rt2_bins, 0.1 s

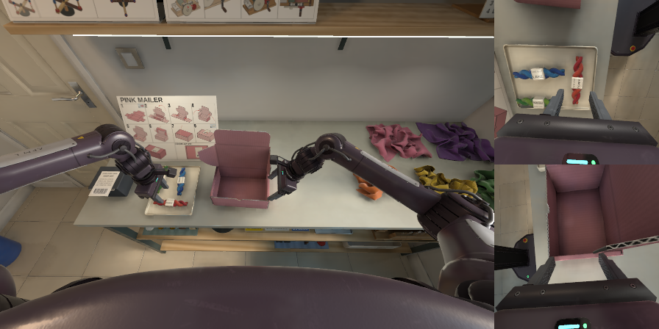R 458 -94 940, 4 46 -89, 100 -8 0, 84. L 425 317 953, 2 -1 -100, -100 7 -2, 49. Base. Head 0 54. Camera 124 1 1562, 58 0 -81, 0 -100 0

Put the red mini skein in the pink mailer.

0 128 128 128 128 128 128 60 128 128 128 128 128 128 142 128 128 128 128 128
